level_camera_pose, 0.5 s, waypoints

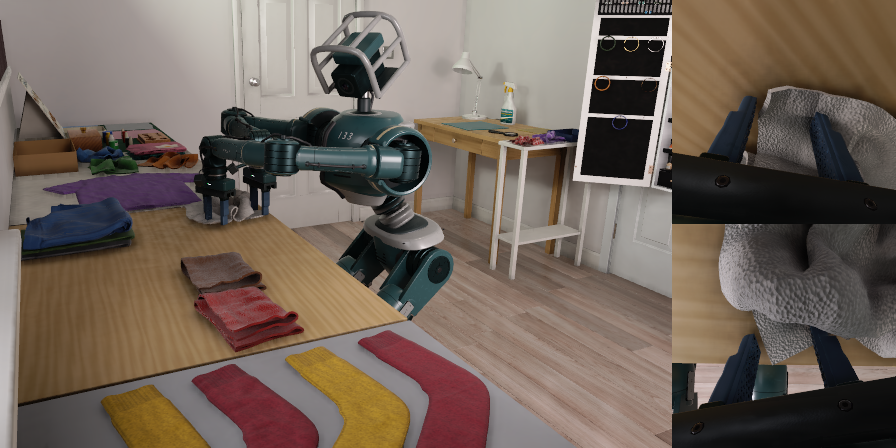R -226 516 1776, -3 100 3, -67 -4 75, 45. L -338 517 1675, -2 100 0, -85 -2 53, 48. Base. Camera 1337, 0 30 95, 100 -1 0
R444629694497600503433496575045 L415629669498600500415498553048 B500500500

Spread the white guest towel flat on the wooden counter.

R444630694 L415630669
